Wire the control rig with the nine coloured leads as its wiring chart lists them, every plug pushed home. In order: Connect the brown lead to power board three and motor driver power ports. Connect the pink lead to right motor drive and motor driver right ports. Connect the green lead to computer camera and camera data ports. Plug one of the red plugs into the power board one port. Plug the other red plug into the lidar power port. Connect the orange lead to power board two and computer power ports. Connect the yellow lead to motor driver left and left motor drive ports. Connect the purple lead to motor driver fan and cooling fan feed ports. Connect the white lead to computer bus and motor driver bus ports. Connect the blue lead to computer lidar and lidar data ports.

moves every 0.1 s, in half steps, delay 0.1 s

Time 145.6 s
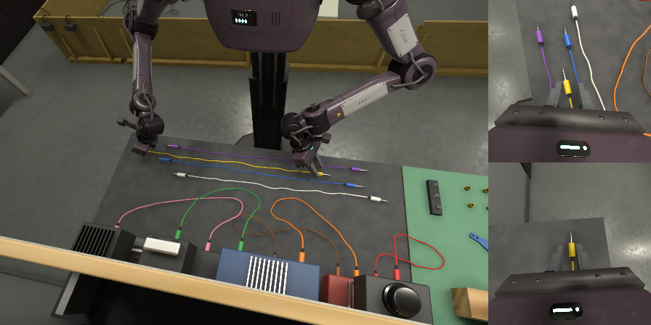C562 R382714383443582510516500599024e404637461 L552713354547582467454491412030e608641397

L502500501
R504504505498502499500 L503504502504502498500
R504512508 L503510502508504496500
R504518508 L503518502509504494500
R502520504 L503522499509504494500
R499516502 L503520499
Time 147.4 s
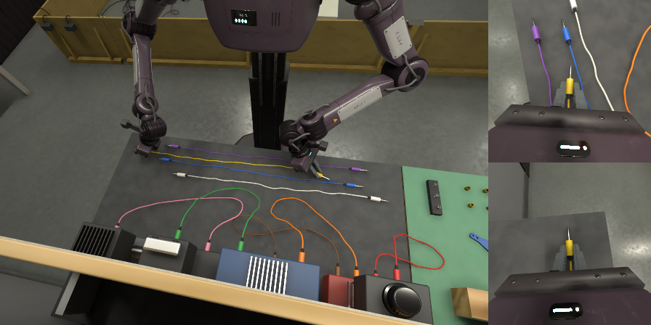C562 R383719384444582510517500598013e403637460 L553719353550582471451500413013e605643399

R502460501 L503460502
R502444501 L503446502
R502444501 L501448503
R501460503e521514505 L502460501
R499478502e514512497 L503476499
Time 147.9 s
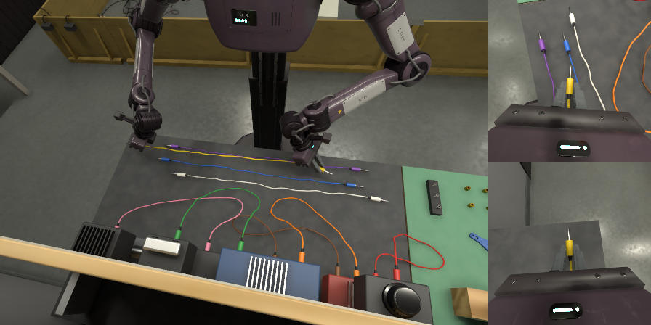C562 R383707384444582509517500599013e409639465 L553707354549582471451500413013e607643403

Re507506497
hold
hold
hold
hold
R506496495500494500500 L487496498502506501500
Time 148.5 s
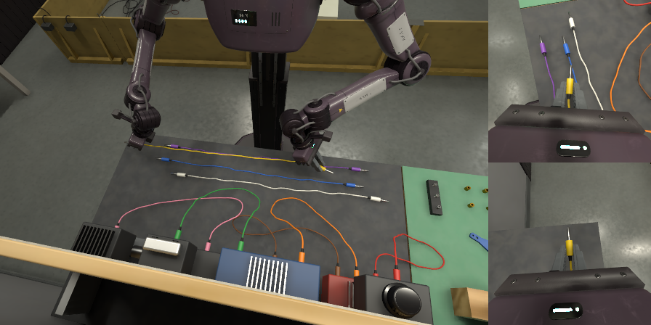C562 R383706384444582510517500598013e409640465 L553706353550582471451500413013e607643403

R515494486500486500500 L471494492502514504500
R520492478500476500500 L454490485504520505500
R527492472500470500500 L443488480504524508500
R530490467500466500500 L435486477506528509500
R533490467500466500500 L433486478507532507500
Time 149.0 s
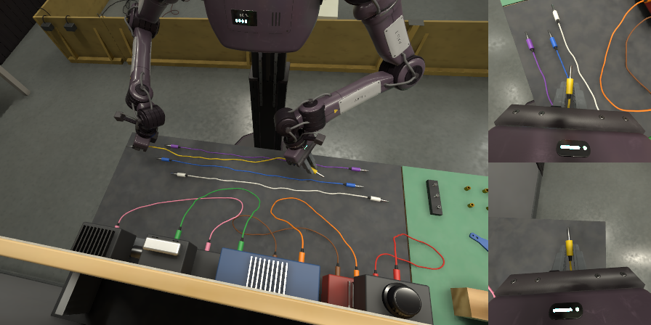C562 R388704378443582499498500600013e402635462 L542703349541585467437500423013e601646400

R534490465500464500500 L429484480505532506500
R534490465498464499500 L426486480505532506500
R534488465498464499500 L422488483504532505500
R534488465500462500500 L420488489501532503500
R535490463500462500500 L419488495498534499500
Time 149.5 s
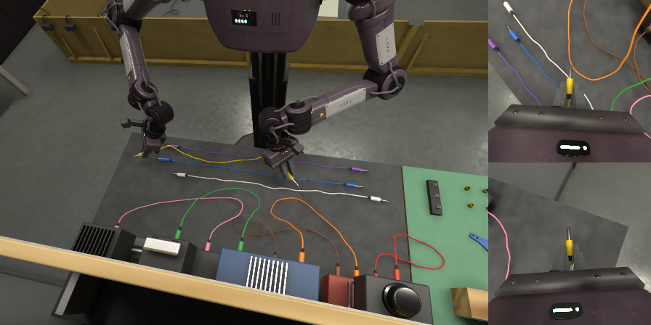C562 R397701368447582479464500593013e391626455 L521700343525588461416500445013e590651394

R538492463498464499500 L416490498498534499500
R539496461498464499500 L416490498497534501500
R541500458500462500500 L419490495496534499500
R543504455500462500500 L423492488497532498500
R547506453500464500500 L428492482496532495500
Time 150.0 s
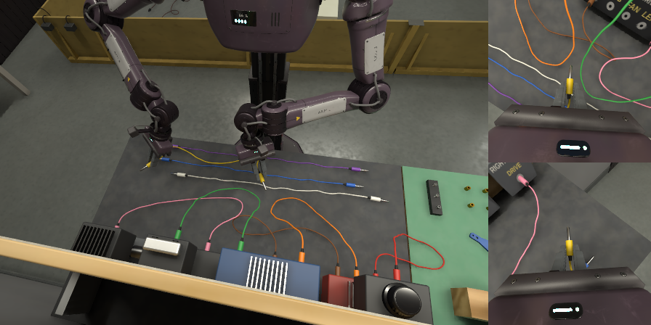C562 R407701357457582462433500575013e384619444 L497697341513587452403501475013e576651383

R547508453500464500500 L436494470495532494500
R549508454498462499500 L444496461492532490500
R547508453498462499500 L449496450492530490500
R547508450500464500500 L453498438492528490500
R543512442500464500500 L462502425494522488500e453464448
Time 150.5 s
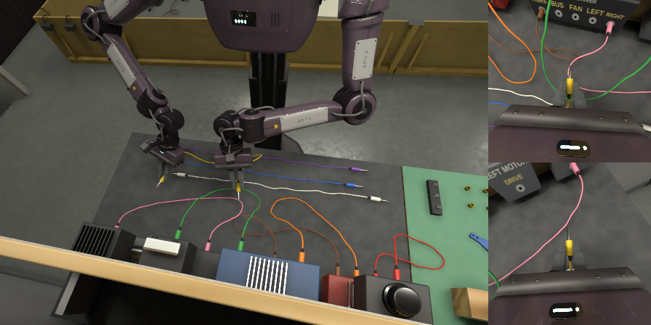C562 R420704343473582449412500547013e386623437 L480697330505583444401509504013e564646371

R535514432500464500500 L473504416495516489500e453460448
R521516417500468500500 L482508410497512491500
R506516407500474500500e525530442 L490516413498508492500
R497510413498484499500 L492524427499504494500
R493504425499492497500 L497532444
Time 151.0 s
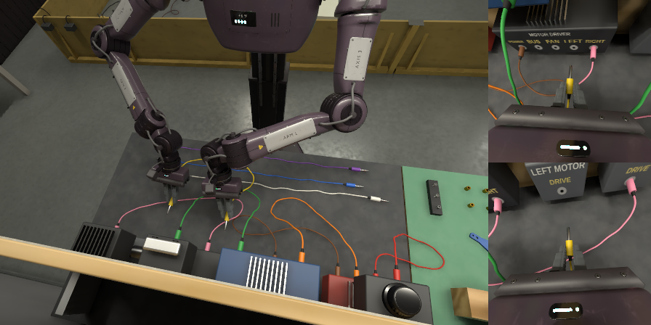C562 R425708321488582444402500520013e392631424 L474700306507580441403520516013e552635359

R493500444500496500500 L500534468498502499500
R494496457 L501532484
R497496476 L503522495
R498496489 L503510499
R499498497
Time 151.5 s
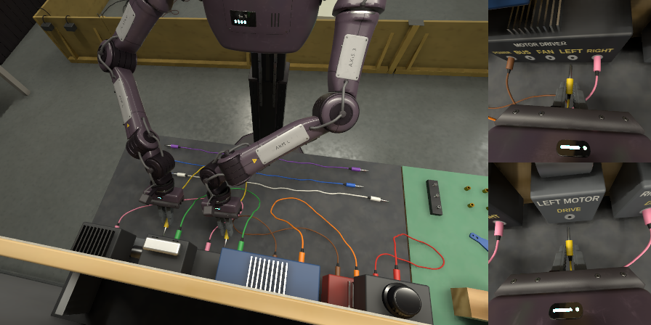C562 R424709308490582443401500517013e396634417 L474708298507580440404521517013e549633358

L502500504
hold
hold
hold
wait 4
R497500491 L501498488
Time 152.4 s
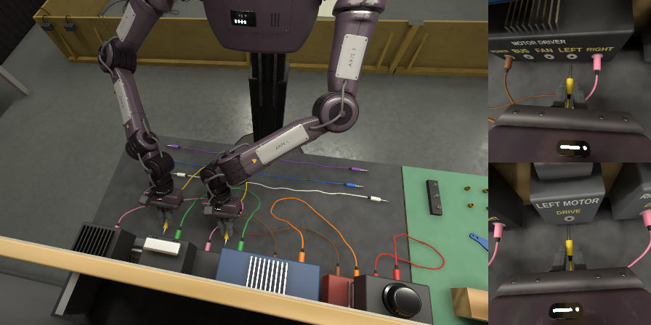C562 R423709307490582443401500517013e396634417 L474709298507580440404521517013e548633358

R493500478 L498498474
R494498477 L497498476
R495498482 L498498482
R499498484 L497496483
R500496483 L498496482
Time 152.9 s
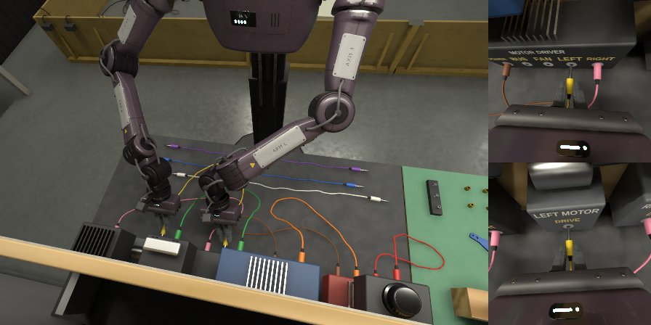C562 R422709303490582444401500517013e398635413 L473709293507580441404521517013e545631357

R498496472 L499498477
R497500466 L498498472499500502500
R498498472 L499498470
R498498474 L499498473
R497498469 L498498472
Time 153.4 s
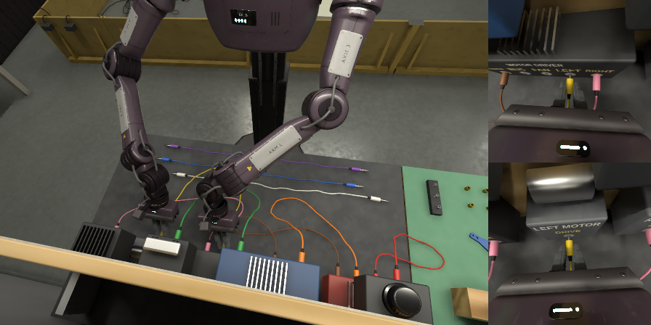C562 R421709298490582444401500517013e401635408 L472709288507581441404521517013e540629357

R496498471 L498498472
hold
hold
R501498491 L502498489
R502498497 L503498495
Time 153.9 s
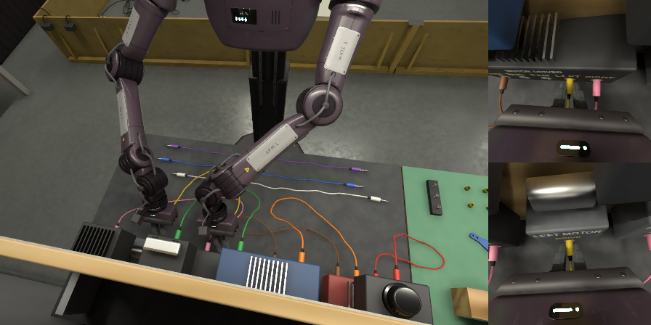C562 R420709296490583445401500517013e402635406 L471709286507581442404521517013e538628357

R504498501e492494504 L503498499
R503498502 L503498502
R503498502
hold
L504498501
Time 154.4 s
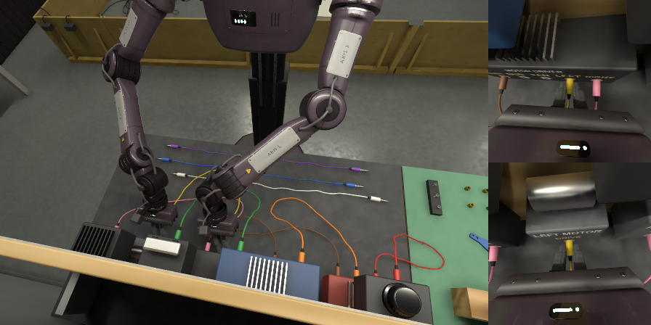C562 R420709296490582444402500517013e401635407 L471709286507580441404521517013e540629357

hold
R503498502498500499515 L504498501498500499515
L504498501500500500511
hold
hold
R503498502 L505498503
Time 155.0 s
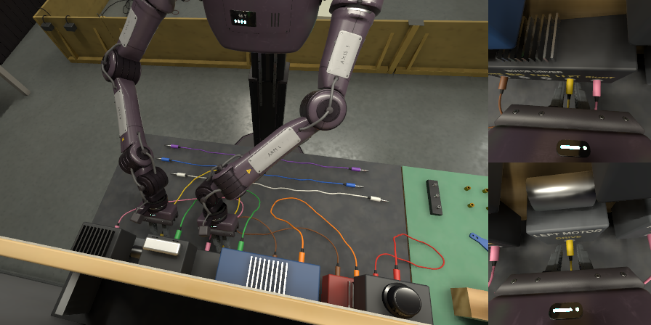C562 R421709296491582443402501517028e401635407 L472709286507581441404521517024e540629357

hold
R502496504 L503496507
R504488515 L502486518
R506478526 L505476535
R509472543500502500500 L507470556499494502500
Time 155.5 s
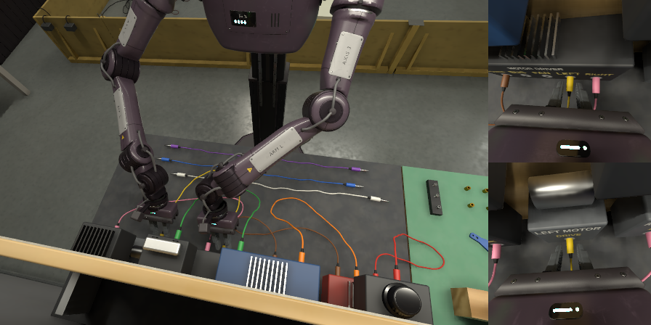C562 R421707298491582443401501517028e399634410 L472706290507580441404521517024e544630357

R510470556500506500500 L512470574499488502500e525522510
R513474565499510502500 L515472588499482502500
R515478573501512503500 L517476595501478503500
R514482575502514501500 L523480596501474506500
R515484573500516500500e483486539 L529480595500472510500
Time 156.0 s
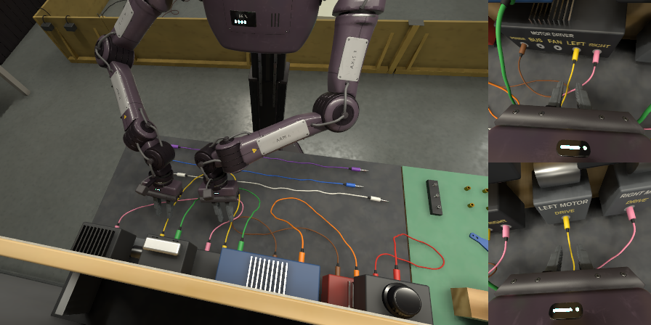C562 R424701317485582445404500526028e392632423 L475699313514581442402517500024e552641365

R515484573500518500500e483484535 L535482590499470512500
R515484576500520500500 L540482583498468513500
R513484577500524500500 L546486571497466515500
R511482576500526500500 L552490558496468517500
R508486569500526500500 L563496543496470517500
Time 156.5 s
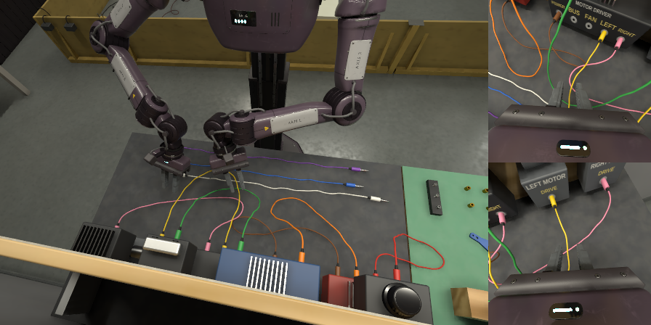C562 R427696337474582449411501546028e388628433 L486695334519582445404503471024e564649376

R506492562502526501500 L573502531495470518500
R501496554502526501500 L584506519493470517500
R497500547500528500500 L591510509490470518500
R491506538500528500500 L593512506490472518500e584476505
R489510534500526500500 L595512503489472516500
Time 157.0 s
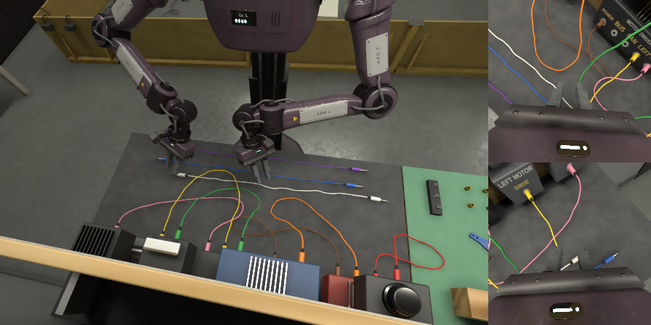C562 R426696351462582457426501567028e389628439 L508697339520581445417484447024e586646379

R488512531501526503500 L599514505490472515500
R487512530501528503500 L600514506491472513500
R488512531500528500500 L601514512493472507500
R488514538500528500500 L602512514496470502500
R488512543500526500500 L599512522501472498500
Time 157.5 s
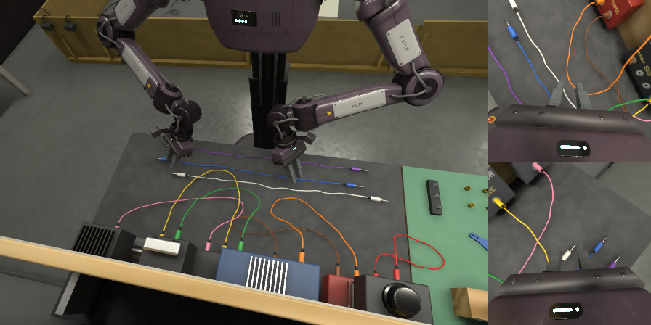C562 R422700360452582469446500584028e391630442 L536701342528579445436472428024e607634380

R488512545500526500500 L597512528505472496500
R490514549500528500500 L596510530509472494500
R491514552500528500500 L597510533513474492500
R493514556500526500500 L597510533513474492500
R492514558499526502500 L594512533513474492500
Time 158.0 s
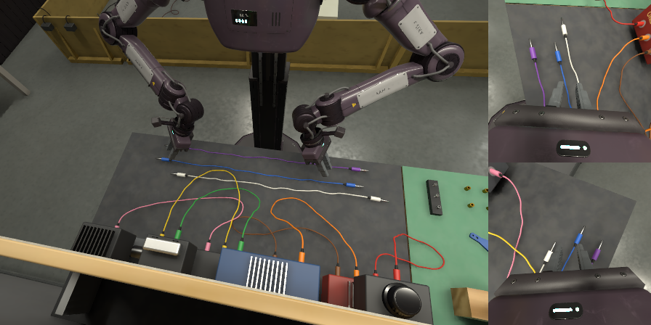C562 R419704373446582482469500595028e391629447 L562704350544581462456483412024e619629398

R492516558499528502500e505502521 L594514533513472492500e518500580
R492520553502528501500e511508522 L590518531515472493500e508506583
R495524543500524500500e513510516 L575524525513474495500e494514569
R496528531500520500500e513510509 L555528519511476495500
R497528518500516500500e513514502 L534528511509480497500
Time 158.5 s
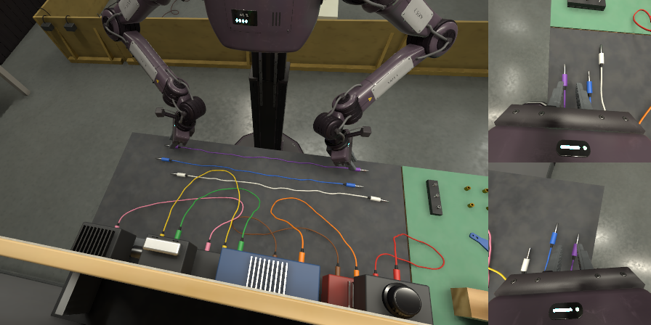C562 R417710386443582495492500600028e393630451 L584710357555582485479496402024e619631418

R499526509500512500500e511516498 L518526505507486497500
R499516504500508500500e508512498 L509516504503492499500
R499508504e504504501 L504506501500496500500
Re502502501
hold
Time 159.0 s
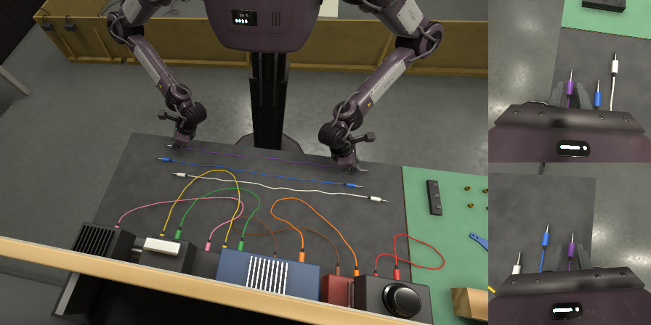C562 R417714387443582499499500600028e395632451 L587714358557582492486500401024e616635420

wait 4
L499500502
hold
L499500502
hold
hold
R501506503500502500500 L500504500500502500500
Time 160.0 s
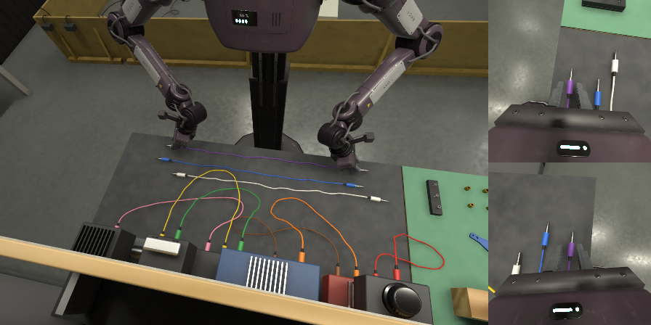C562 R417714387443582499499500600028e395633451 L586714358557582492486500401024e616635420

R501514503 L501510498500506500500
R501520503501502498500 L501518498500506500500
R499520502 L500522500
R501516503 L500518500500502500500
R502510501 L500510500
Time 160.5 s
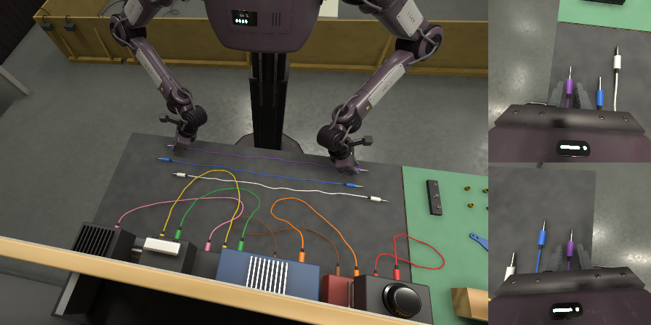C562 R416719387443582500500500600028e396634450 L586719357556582490483500402024e616636418

L501504503500500500500
hold
hold
R499500502500500500472 L499500502500500500476
hold
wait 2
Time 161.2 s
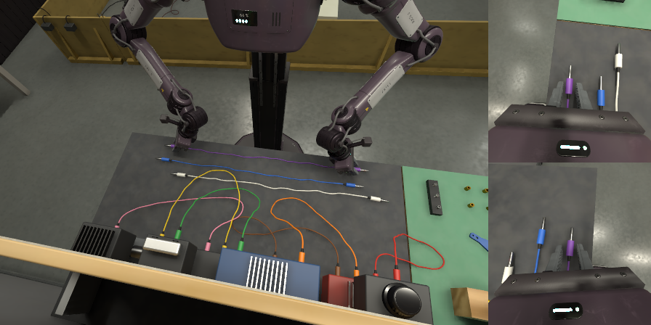C562 R417719387443582500500500600028e396634449 L586719357557582490483500402024e616636418

hold
hold
hold
hold
R501498503 L501496503
R501484503 L501484503
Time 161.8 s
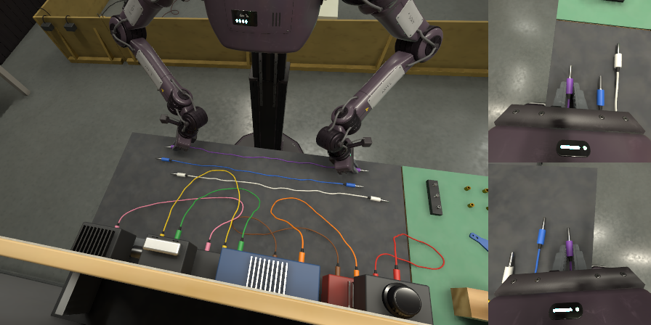C562 R417719387443582500500499600013e396634449 L586719357556582490483500402013e616636418

R499468502 L501468503
R501452503 L501452503
R501442503 L502442501
R499452502 L502452501
R499470502 L502470501
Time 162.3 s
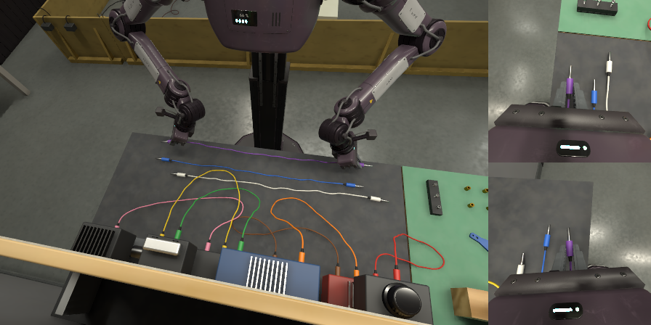C562 R417707387444583500500500600013e396632455 L586707357556582490482500402013e618633421

R500484500 L502484501
R500494500
hold
hold
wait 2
R501500503
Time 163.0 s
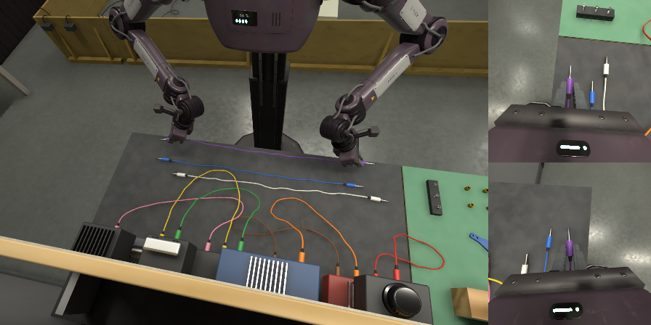C562 R417706387443582500500499600013e396632455 L586706357556582490483500402013e618633421

hold
hold
R499500502
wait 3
R499496494499496502500 L482498497500506500500
R497490486499490502500 L461496493500514500500
R494484477500484500500 L441492483500522500500
R493482471500480500500 L426490480500528500500
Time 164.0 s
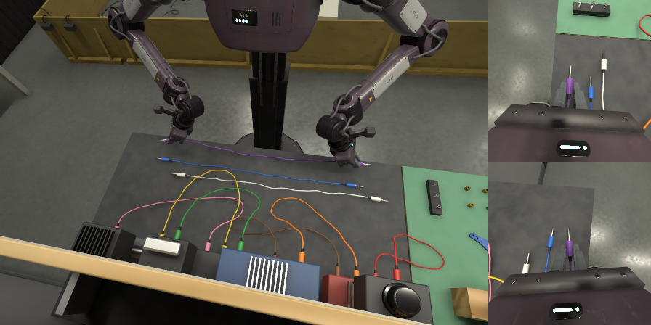C562 R416704385443582497495500600013e394631454 L581705356556582486475500403013e618634415

R494480467500476500500 L414490480499532502500
R493478464500474500500 L407490480499534502500
R493476464500474500500 L404490480500536500500
R492476463498474499500 L404490480502536501500
R492476463498474499500 L405488478501536503500
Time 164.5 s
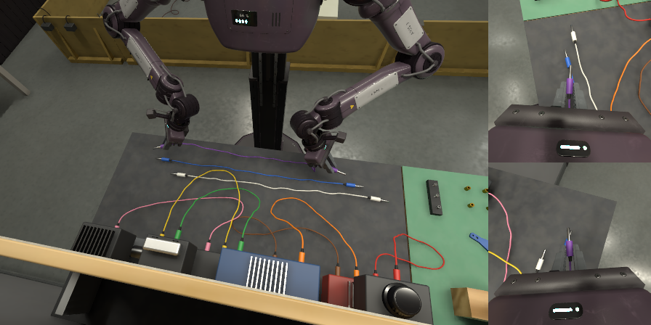C562 R414699375445582484472499596013e392628453 L556702349549581469446500416013e609640400

R493478464500474500500 L405488478499536502500
R493478464499474502500 L406490481500536500500
R495476462499474502500 L405492486501534498500
R495476462500472500500 L405490490501534498500
R496478463500474500500 L405490493499536497500e436518466
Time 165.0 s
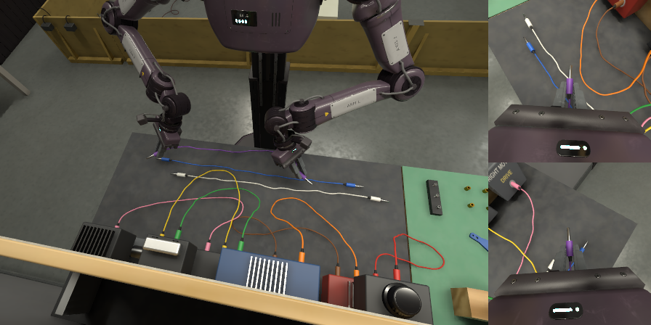C562 R412693364451582471449500586013e393629455 L530700343536581455421501438013e595646387

R495476462498474499500 L405492497498536496500
R493476461498474499500 L405492497499534494500
R493478461500474500500 L407490497499534494500
R494476459499474502500 L409492495499534494500
R494476457499474502500 L419494488501534491500
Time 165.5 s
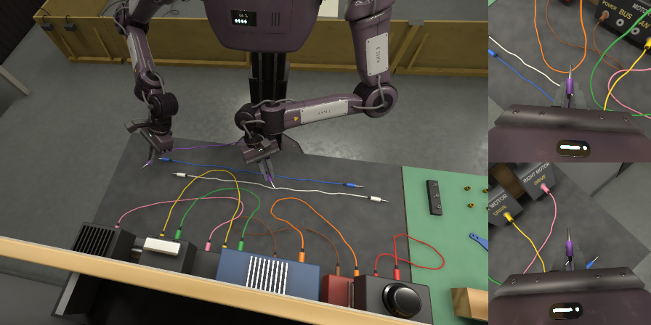C562 R410687352460582459429500570013e401636458 L503698341524579444405506468013e576648377

R494476457500474500500 L432494479504534488500
R494476457500474500500 L446496470505532486500
R495476458500474500500 L458498462504528483500
R495476458500474500500 L466500454505526479500
R494478457500474500500e535534442 L469502450505526479500
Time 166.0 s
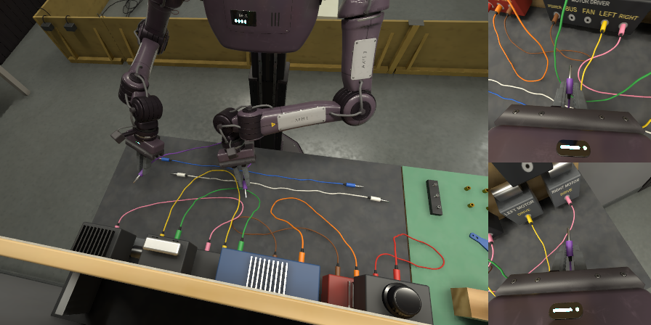C562 R408681340472582450413500550013e417650451 L486697333518578441402520497013e563647372

R491478453500476500500 L479504432501522477500
R493480447500476500500 L489508414499518477500
R492482438500476500500 L500512405498512479500
R491486433500478500500 L509516406498508482500
R493490437500482500500 L514524420497506486500
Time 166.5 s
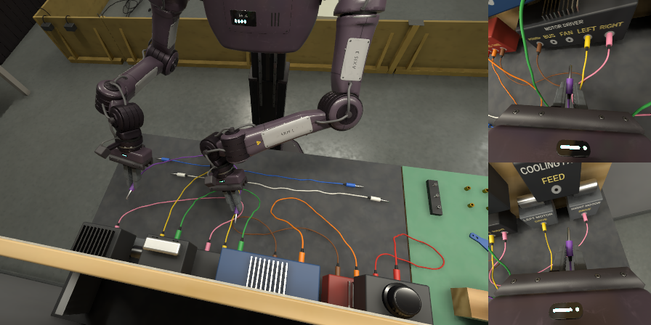C562 R405676324484582445404500528013e419653431 L483700310525574438410541513013e551638362

R495492448499486502500 L517528436498504492500
R496494461499490502500 L517530458498502496500e475474483
R498494472498494499500 L514526476
R500496483498496499500 L511518488
L507510497
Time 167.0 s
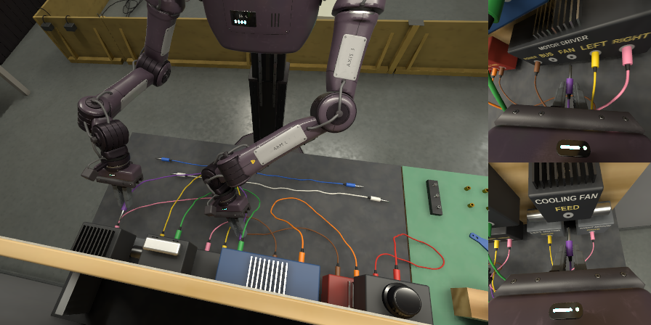C562 R404675312490582444402501518013e416650422 L486708296528572437413547515013e547633358

R501496498 L504502501
hold
hold
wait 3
R505496503
L505498503
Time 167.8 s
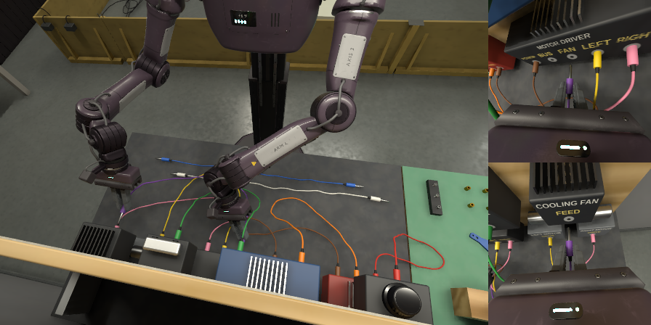C562 R403675311490582443402501517013e416650421 L487709296528572437413547515013e547633358

hold
L503498502
hold
R500498500 L500498500
R497498491 L499500487
